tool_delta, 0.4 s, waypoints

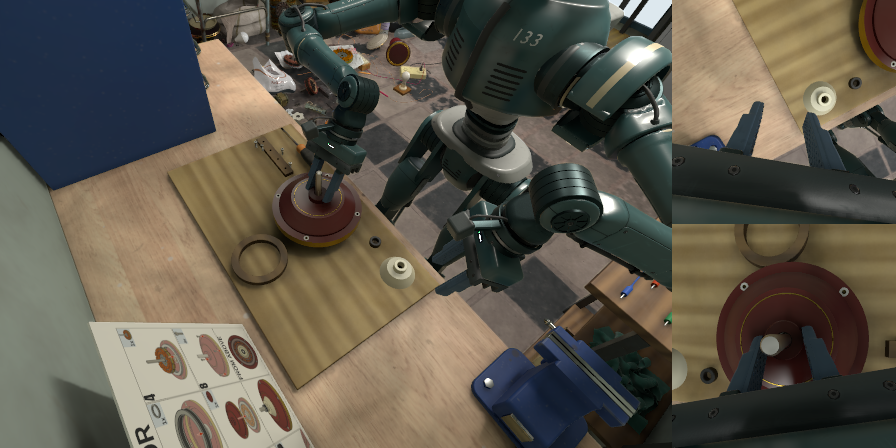R 9 570 480, -29 88 -36, -75 2 66, 39. L 205 478 247, -33 94 2, 7 1 100, 44. Base. Camera 667, 6 82 57, 100 -8 0

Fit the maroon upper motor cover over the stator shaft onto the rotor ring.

R496500507499494498490 L502498502500500500500 B500500500
